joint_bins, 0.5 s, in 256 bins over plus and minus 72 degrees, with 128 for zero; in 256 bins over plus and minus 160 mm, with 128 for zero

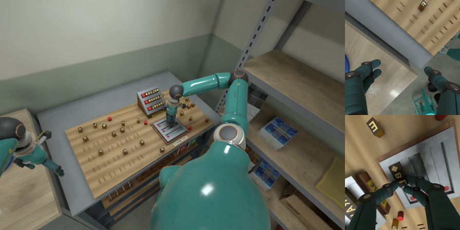R joints 79 96 -77 124 -93 69 86, 390 -361 902, 9 -3 -100, -79 61 -9, 12, tips 0 -16 145, 12 16 147, -12 9 144. L joints 106 64 -79 88 -76 91 -113, 526 220 1032, 0 0 -100, -94 -33 0, 93, tips 0 56 145, 12 -54 147, -12 -54 147. Torso joints 463. Base. Camera 82 196 1657, 30 -59 -75, -80 -58 14

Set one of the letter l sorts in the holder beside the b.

128 125 128 120 136 132 121 35 128 121 130 128 139 131 128 131 128 128 128 128 128 128 128 128 189 128 128 128 128 128 128 128 128 128 128 128 128 128
